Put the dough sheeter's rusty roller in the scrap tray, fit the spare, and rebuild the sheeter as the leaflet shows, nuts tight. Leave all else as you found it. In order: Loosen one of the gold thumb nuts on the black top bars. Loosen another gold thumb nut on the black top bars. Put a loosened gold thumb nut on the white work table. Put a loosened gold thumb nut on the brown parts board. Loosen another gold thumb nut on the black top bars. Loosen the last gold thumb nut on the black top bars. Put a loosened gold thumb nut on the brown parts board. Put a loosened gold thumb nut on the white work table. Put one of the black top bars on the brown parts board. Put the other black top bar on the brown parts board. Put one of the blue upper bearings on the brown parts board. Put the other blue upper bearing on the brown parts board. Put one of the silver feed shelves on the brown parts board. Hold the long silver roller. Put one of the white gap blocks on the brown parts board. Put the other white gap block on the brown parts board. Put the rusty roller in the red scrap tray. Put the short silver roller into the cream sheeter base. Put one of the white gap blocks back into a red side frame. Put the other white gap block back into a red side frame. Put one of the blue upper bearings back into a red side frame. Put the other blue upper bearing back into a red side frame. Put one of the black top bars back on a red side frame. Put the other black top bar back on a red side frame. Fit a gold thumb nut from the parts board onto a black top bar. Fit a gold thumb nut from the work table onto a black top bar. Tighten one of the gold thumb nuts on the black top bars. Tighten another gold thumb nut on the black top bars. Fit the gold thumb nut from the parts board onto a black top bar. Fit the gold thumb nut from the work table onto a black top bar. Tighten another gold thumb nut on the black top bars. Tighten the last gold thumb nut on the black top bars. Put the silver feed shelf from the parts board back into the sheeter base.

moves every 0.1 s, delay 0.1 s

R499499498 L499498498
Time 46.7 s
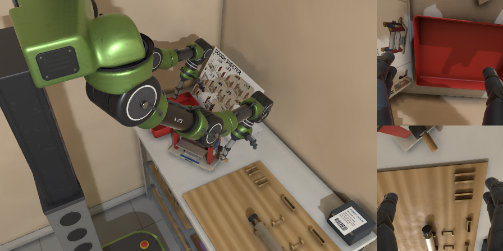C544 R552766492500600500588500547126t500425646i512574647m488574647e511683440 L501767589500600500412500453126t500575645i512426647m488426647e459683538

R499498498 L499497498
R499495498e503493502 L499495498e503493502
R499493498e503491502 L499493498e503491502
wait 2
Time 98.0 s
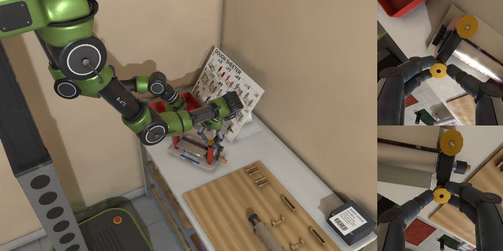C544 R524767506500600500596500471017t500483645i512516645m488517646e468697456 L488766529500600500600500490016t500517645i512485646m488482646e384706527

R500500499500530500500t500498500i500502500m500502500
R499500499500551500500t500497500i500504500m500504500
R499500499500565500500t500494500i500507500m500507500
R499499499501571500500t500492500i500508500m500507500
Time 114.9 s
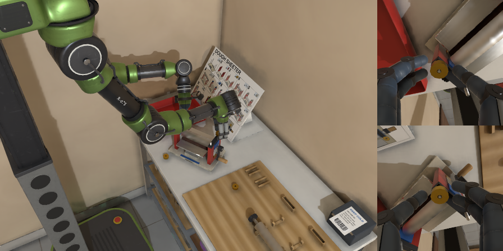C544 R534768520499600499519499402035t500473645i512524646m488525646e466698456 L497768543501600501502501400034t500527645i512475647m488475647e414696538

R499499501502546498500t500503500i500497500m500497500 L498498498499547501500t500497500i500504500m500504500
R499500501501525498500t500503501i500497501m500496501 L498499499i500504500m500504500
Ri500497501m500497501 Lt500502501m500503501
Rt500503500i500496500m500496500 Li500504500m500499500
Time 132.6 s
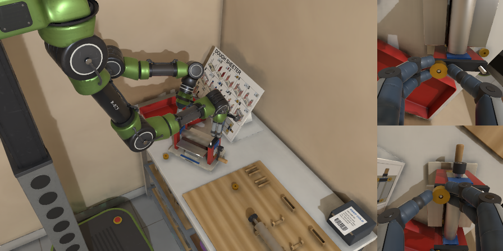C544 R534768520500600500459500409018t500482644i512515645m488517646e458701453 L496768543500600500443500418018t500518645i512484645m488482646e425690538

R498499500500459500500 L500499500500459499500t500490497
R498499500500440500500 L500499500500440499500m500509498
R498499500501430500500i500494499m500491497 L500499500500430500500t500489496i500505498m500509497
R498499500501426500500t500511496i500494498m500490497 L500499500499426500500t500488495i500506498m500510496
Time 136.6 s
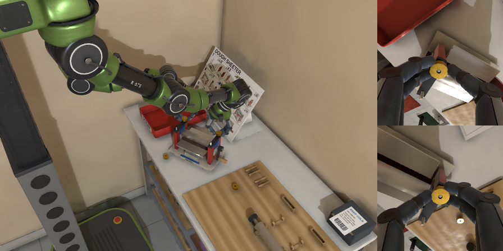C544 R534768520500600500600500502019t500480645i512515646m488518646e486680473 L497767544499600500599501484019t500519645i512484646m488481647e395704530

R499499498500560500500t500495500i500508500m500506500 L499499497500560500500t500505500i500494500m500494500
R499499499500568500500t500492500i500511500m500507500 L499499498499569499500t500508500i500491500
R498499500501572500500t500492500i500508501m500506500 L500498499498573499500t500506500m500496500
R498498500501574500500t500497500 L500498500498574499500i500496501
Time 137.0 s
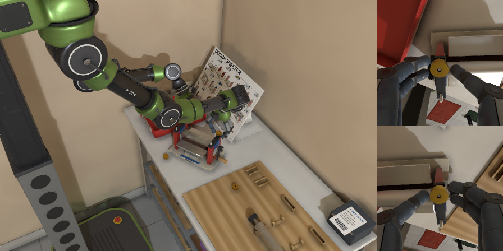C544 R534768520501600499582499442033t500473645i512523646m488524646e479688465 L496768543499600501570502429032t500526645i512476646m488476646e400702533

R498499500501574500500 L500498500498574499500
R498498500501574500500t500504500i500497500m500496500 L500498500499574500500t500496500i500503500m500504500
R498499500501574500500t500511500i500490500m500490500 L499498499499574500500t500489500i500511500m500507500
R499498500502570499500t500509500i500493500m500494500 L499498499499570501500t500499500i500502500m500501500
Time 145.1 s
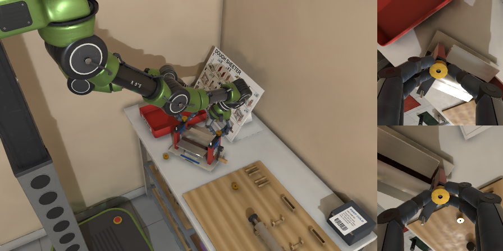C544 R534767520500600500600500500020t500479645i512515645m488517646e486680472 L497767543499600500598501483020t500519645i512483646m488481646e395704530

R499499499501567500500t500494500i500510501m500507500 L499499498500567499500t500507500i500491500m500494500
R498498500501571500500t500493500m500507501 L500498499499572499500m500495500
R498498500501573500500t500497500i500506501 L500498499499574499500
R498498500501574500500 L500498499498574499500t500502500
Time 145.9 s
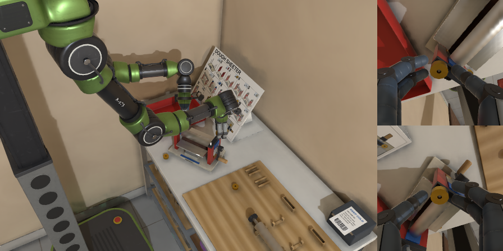C544 R534767520499600498507498400032t500475645i512523646m488524646e464699455 L497767543501600501490501401030t500524646i512476647m488477647e416695538

R500498501502533498500t500499500i500497500m500495500 L498498499499534501500t500496500i500505500m500504500
Rm500495500 Lt500493499i500506499m500506499
R499499500t500506498i500497499m500498499 Lt500498500i500502500m500502500
Rt500512497i500493498m500495498 L499499500t500498499i500501499m500502499
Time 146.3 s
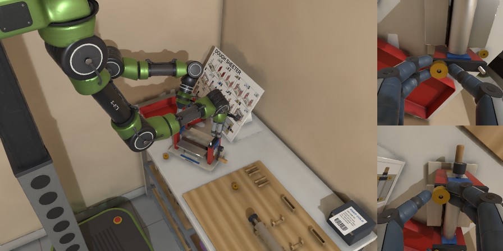C544 R534767520500600500460500408023t500478645i512517646m488518647e458701452 L496767543500600500444500417020t500519646i512481647m488481647e424690538

Rt500516494i500490496m500491496 Lt500492498i500504499m500507498
Rm500490496 Lt500486495i500509497m500511496
R498499499500491500500t500513495i500489496m500489496 L499499500500491500500t500485494i500510497m500513496
R498499499499470500500 L499499500500470500500
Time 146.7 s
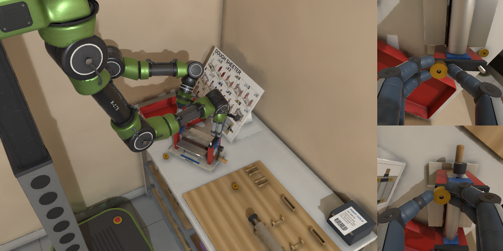C544 R534767520500600500459500409017t500483644i512516646m488518646e458701452 L496767543500600500443500418017t500518645i512484646m488482647e424690538

R497499499499449500500 L500499500501449500500t500487495i500507498
R497499499500434500500i500491497 L500499500500434500500
R497499499501428501500 L499499500500428500500t500486495i500507498
R497499499501425501500 L499499500499425499500
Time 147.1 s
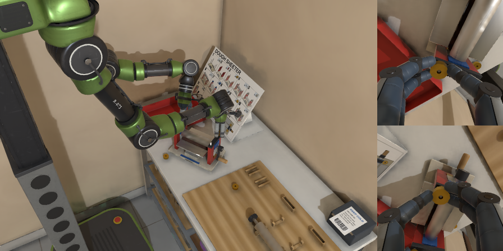C544 R534767520501600499501499400017t500482644i512514645m488517646e463699455 L497767543500600501483501401016t500517645i512485645m488482647e417694538

R498499499501424501500 L499499500499425499500
R498499498500424501500 L499499500499424499500
R498499498500425502500 L499499499500425499500
R498499498500428502500 L499499499500427499500t500488495i500506498m500512496
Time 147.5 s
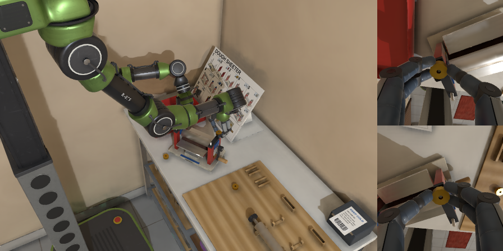C544 R534767521502600500574499433017t500482644i512514645m488517646e475692462 L497767543499600501561501421016t500517645i512485646m488482647e404701535

R498498497500434502500 L499498499500435498500m500511496
R498496497499454502500 L500496498500454498500t500488496
R499494497499474501500 L500494498
R499494497 Lm500512496
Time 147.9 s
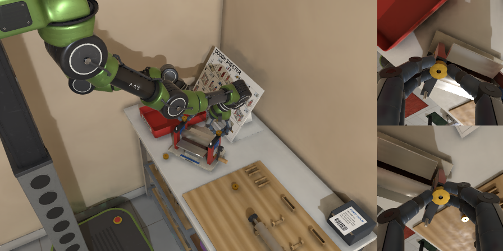C544 R534767521500600501600500499017t500482644i512514645m488517646e485681472 L497767544499600500598501481016t500517645i512485646m488482647e395704531

hold
Lt500490496i500505498m500511496
Lt500492497i500504498m500509497
Li500505498m500510497
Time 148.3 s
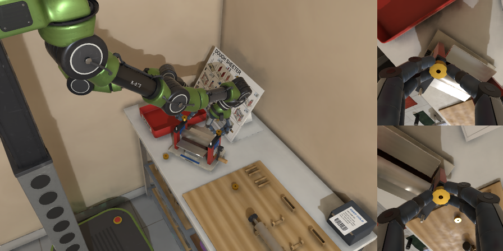C544 R533766520500600500600500508017t500482644i512514646m488517646e486680473 L497766544499600500599501490016t500517645i512484646m488482647e394704530

Lt500490496i500507498m500512496
R500497498500502500500 L499494498t500489496i500508498
R500496498500505500500 L499486498m500513495
R500495498500510500500 L498482498500500498500i500508497
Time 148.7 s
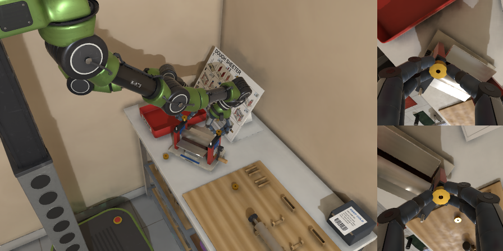C544 R533766520500600500600500508017t500482644i512514646m488517646e486680473 L497766544500600500599500490017t500517645i512484646m488482647e394704530

R499493497500514500500 L496481497500501496500
R499493497500518500500 L491488497500502495500t500491497i500505498m500510496
R499492497500520500500 L485494496500503495500t500493498i500504499m500509497
R500491490499520497500 L480501495499503495500
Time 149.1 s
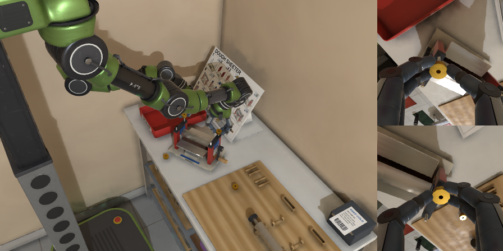C544 R534765520500600500600500495017t500482644i512514646m488517646e484682471 L496761543503600500599497489016t500517645i512485646m488482647e391704530

R501490479499519494500 L475507493499502496500
R502494464498517492500 L473511493499502497500
R503502449498515492500 L472513492500502498500
R503510439498513493500 L472515493
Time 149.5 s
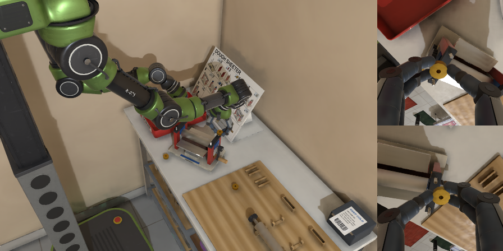C544 R534762515504600499596496474017t500482644i512514646m488517646e478690464 L490762541507600499599492486017t500517645i512484646m488482647e382706528

R503515434498512495500 L473516492500502499500
R502518433499511497500 L473517493
R501519433499511498500 L474518493500502500500
R499520434499510499500 L475519494500502500500
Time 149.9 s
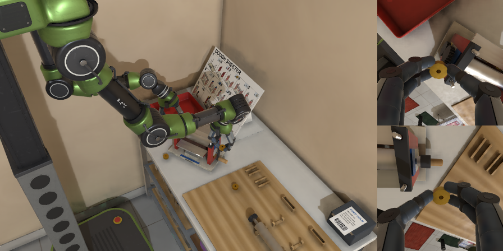C544 R536766495510599496591489460016t500482644i512514646m488517646e469697452 L481767539509600499598491484017t500517645i512484646m488482647e374706527

R497521434499510500500 L476520494500502501500
R496522434500510501500 L477521494500502501500
R494522434500510501500 L479522495500502501500
R493523435501509501500 L481523495500503502500
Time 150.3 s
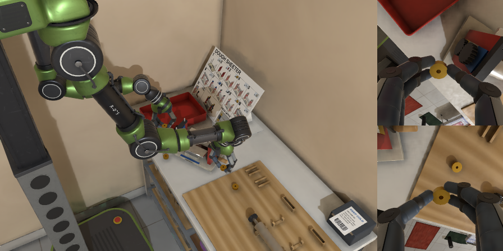C544 R536773474510599495586489450016t500482644i512514646m488517646e464701443 L473774537508600499598492482017t500517645i512484646m488482647e367706525

R492523435501509502500 L484523496
R490523435501508502500 L487524497501503502500
R490523435501508503500 L490525497501503502500
R489523436501508503500 L494526498501504503500
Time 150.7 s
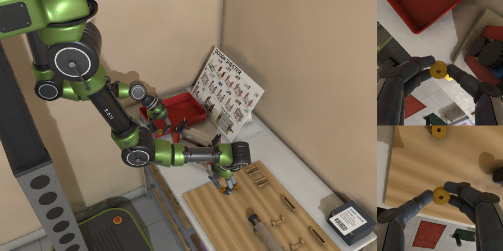C544 R534781452507600495581492442016t500482644i512514646m488517646e461702437 L468781535506600499598494479017t500517645i512484646m488482647e365706525

R489523436502508503500 L498527500501504503500
R490523436502507503500 L501527501501504503500
R491522435502506502500 L503526501501504503500
R492521441502506502500 L503523501501504502500
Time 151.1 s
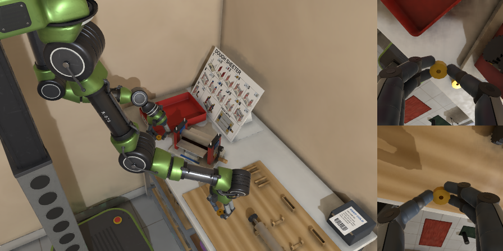C544 R531789432503600498576496435016t500482644i512514646m488517646e462702431 L467790535503600499597497475017t500517645i512484646m488482647e368706526

R493519449502506502500 L502519500500504502500
R495517464501505502500 L500518500
R496516479 L500517500
R497513492 L498514501
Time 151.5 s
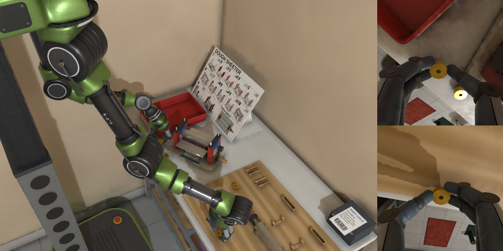C544 R529796414501600500571500430016t500482644i512514646m488517646e468699424 L468797535500600500596500471017t500517645i512484646m488482647e373707526

L499508501
hold
hold
hold
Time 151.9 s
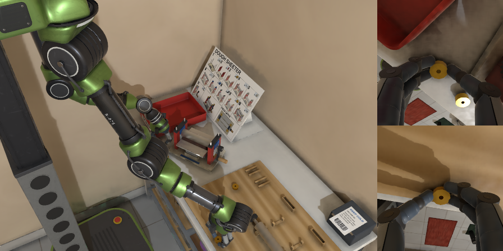C544 R529799412500600500571500429016t500482644i512514646m488517646e471698422 L468801535500600500596500471017t500517645i512484646m488482647e375706527

Rm500490497 Lt500494498m500508498
R499499500500499500500t500506498i500496499m500495499 Lt500497499i500502499m500504499
Rt500499500i500501500m500501500 L499500500500499500500t500501500i500499500m500499500
Rt500498500i500502500m500501500 Lt500502500i500498500m500498500
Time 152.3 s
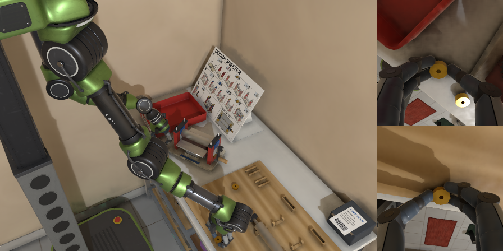C544 R529799412500600500571500429017t500482644i512515646m488518646e471698422 L468801535500600500596500471018t500518645i512484646m488481647e375706527

R499498500500499500500t500497500i500503500m500503500 L499498500t500503500i500497500m500497500
R499489500t500497500i500504500m500504500 L499492500t500503500i500496500m500496500
R499479503500500500500t500499500i500502500m500502500 L497484500500501500500t500508500i500492500m500492500
R498472517499502499500t500495500i500508500m500505500 L493480498500507500500i500492501m500494500
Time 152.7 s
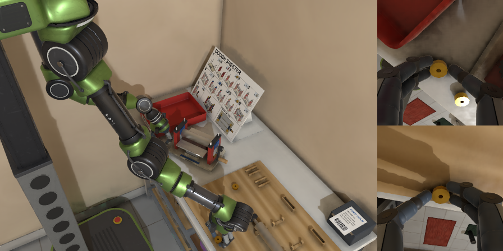C544 R529798412500600500571500430024t500478645i512518646m488521646e471698422 L468800535500600500596500472025t500521646i512480646m488478647e375706527

R498470534497504497500 L486478497500514500500
R497471551497504497500t500496501 L479476498500519500500
R497471562498503497500 L474472501500522500500t500501500
R498471568499501498500 L472469509500524500500
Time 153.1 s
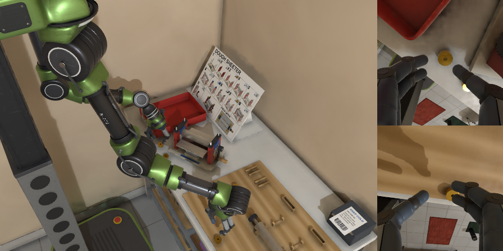C544 R529789423502600497569496428034t500474645i512525646m488525646e461702427 L464793534500600500591500458037t500528646i512474647m488473647e370706526

R498471569 L473466515500524500500m500501500
R499471569500499500500i500500501 L474465522500524500500
R499471568501498500500t500501500i500501501 L475464525500524500500
R500470568501496500500i500499500m500499500 L477466524500523500500
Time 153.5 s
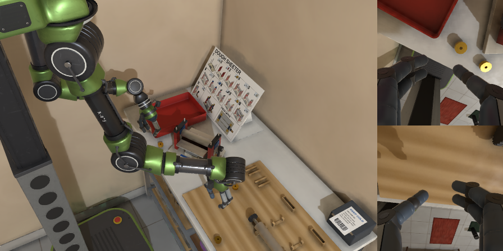C544 R529780445503600496569495428035t500474646i512526646m488525646e455704434 L456782539500600500576500435037t500528646i512474647m488473647e363706523

R499470569501495500500i500499500m500499500 L479471521500522501500
R500471569501495501500i500498500 L484479514500518501500
R500472569502494501500t500501500i500499500 L489487509500514501500
R501474570502494501500i500499500m500499500
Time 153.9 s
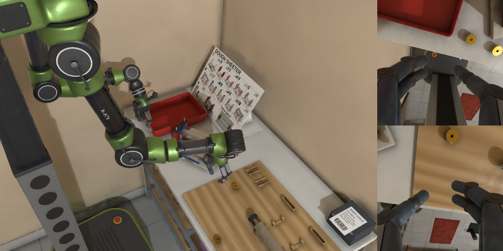C544 R529770467503600496572495431033t500475646i512525647m488525646e455704438 L450773546500600500559500420037t500528646i512474647m488473647e362706521

R501477571502493501500m500500501
R501480571502492502500i500499500m500499500
R500484571502492502500t500501500
R500488570502491502500i500499500m500498500
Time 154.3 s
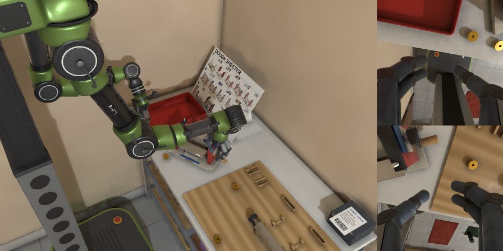C544 R529763490502600498578497437032t500475646i512524647m488524647e461701445 L449772546500600500555500417037t500528646i512474647m488473647e363706521

R500494566502491501500m500499500
R500503551502492501500i500499500m500499500
R499511533502494501500
R499511517501496501500
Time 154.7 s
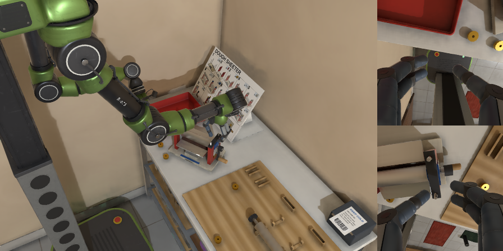C544 R530762510500600499583499445030t500476645i512523647m488523647e470696456 L449772546500600500555500417037t500528646i512474647m488473647e363706521

hold
hold
hold
hold
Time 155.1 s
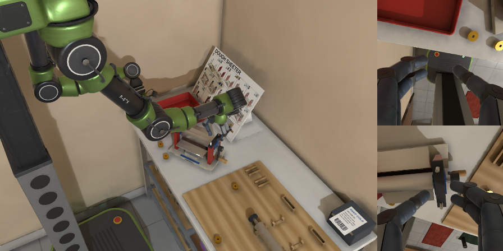C544 R529765513500600499585500447030t500476645i512523647m488523647e472694458 L449772546500600500555500417037t500528646i512474647m488473647e363706521

R499507499
R499514499
R499518499
R499518500501500499500
R499512500
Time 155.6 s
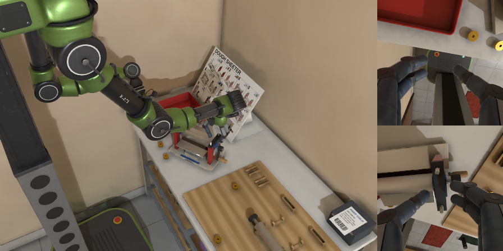C544 R529768513499600499585500447030t500476645i512523647m488523647e473694459 L449772546500600500555500417037t500528646i512474647m488473647e363706521

hold
hold
hold
Rt500504500i500496500m500496500
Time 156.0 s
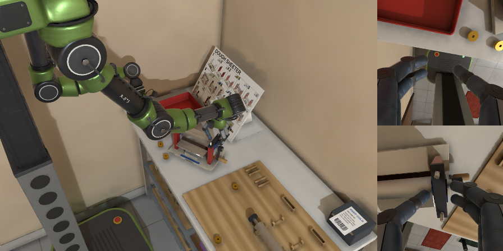C544 R529771513500600500585500447030t500476645i512523647m488523647e473694459 L449772546500600500555500417037t500528646i512474647m488473647e363706521

Rt500508500i500492500m500492500
Rt500504499i500497499m500497499
Rt500502500i500498500m500497500
Rt500505500i500495500m500495500
Rt500504500i500496500m500496500
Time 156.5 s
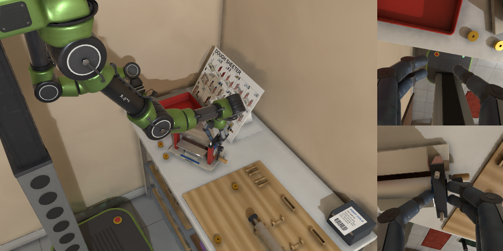C544 R529771513500600500585500447019t500482645i512518646m488518646e473694459 L449772546500600500555500417037t500528646i512474647m488473647e363706521

Rt500505500i500495500m500495500
Rt500504499i500498499m500497499
Rt500509496i500493497m500493497
Rt500514493i500489495m500489495
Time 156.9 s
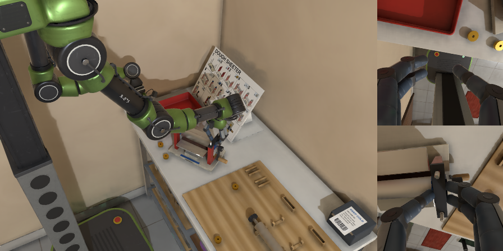C544 R529771513500600500585500447015t500484646i512516647m488516647e473694459 L449772546500600500555500417037t500528646i512474647m488473647e363706521

Rt500514493m500489495
R500492499t500514494i500489496m500488496
R500483499
R499473499
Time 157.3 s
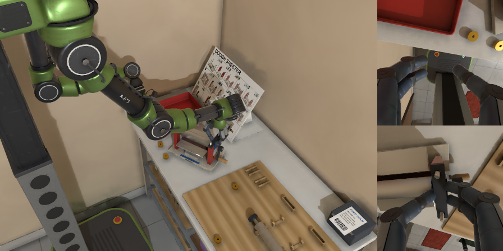C544 R529771513500600500585500447013t500485644i512515646m488515646e473694459 L449772546500600500555500417037t500528646i512474647m488473647e363706521

R499468498i500489496
R498469490
R498476480499501499500
R497491464
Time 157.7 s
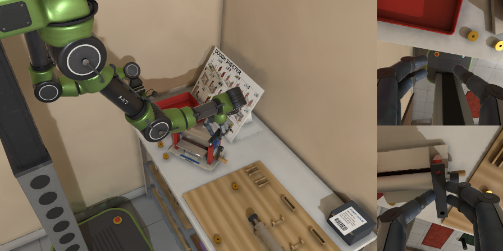C544 R529762512500600500585500447013t500485644i512515646m488515647e471695457 L449772546500600500555500417037t500528646i512474647m488473647e363706521

R496507451498502499500
R496521443
R495528440
R494532439500501499500
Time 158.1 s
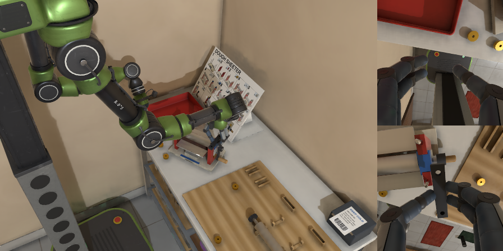C544 R529762499501600499584498445013t500485644i512515646m488515647e466699451 L449772546500600500555500417037t500528646i512474647m488473647e363706521

R494533439
R493533439500501500500
R493533439
R492533439500500501500
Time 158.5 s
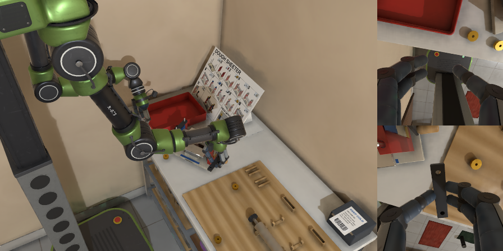C544 R528773479502600500583498445013t500485644i512515646m488515647e460702443 L449772546500600500555500417037t500528646i512474647m488473647e363706521

R493533439
R493534440500498501500
R493534444
R494535455500497501500
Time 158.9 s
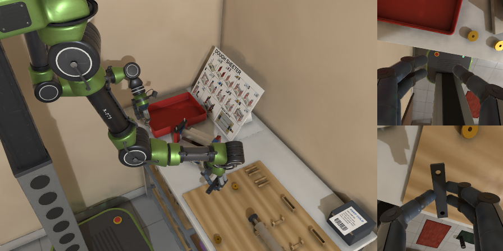C544 R526784460501600500583499445013t500485644i512515646m488515647e458703438 L449772546500600500555500417037t500528646i512474647m488473647e363706521

R496535467
R497530481
R498524491499499500500
R499514497
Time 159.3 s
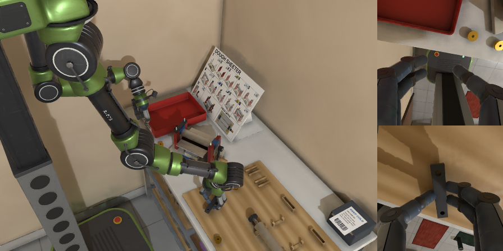C544 R524796447500600501585501447013t500485644i512515646m488515647e462702435 L449772546500600500555500417037t500528646i512474647m488473647e363706521

hold
Rt500513495m500487495
hold
hold
